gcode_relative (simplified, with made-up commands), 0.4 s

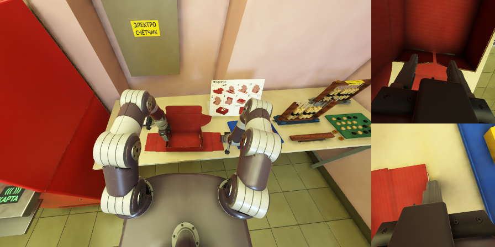R 474 -288 18, 54 -1 -84, 0 -100 1, 0. L 454 131 86, 0 -10 -100, -100 3 0, 60. Base. Head 0 54. Camera 13 -2 848, 58 0 -81, 0 -100 0

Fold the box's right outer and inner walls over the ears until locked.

T1 G91 G1 X-0.4 Y5.8 Z24.0
T2 G91 G1 X0.2 Y-0.3 Z-0.1 A0.0 B0.0 C0.0 S60.4
